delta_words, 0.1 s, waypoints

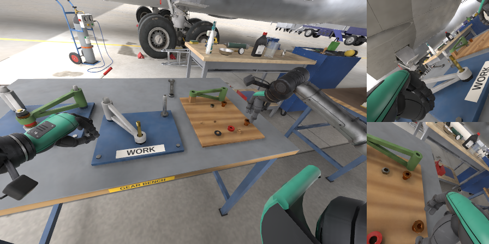R 321 319 466, 0 100 0, 24 0 97, 53, tips 15 13 124, 23 81 125, 7 81 125, -10 40 66, -21 40 59. L -234 317 284, 22 80 55, -31 59 -74, 0, tips 15 -41 123, 21 -51 125, 4 -50 125, -12 -51 122, -27 -53 110. Base. Head -31 30. Camera 372, 7 64 77, 99 -11 0

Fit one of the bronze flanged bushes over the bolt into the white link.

R down 2 cw 1 close 1t500501500i500500500m500499500l500500500 L up 1t501497499i500502499m500500500r500500500l500500500 B500501500 E503500
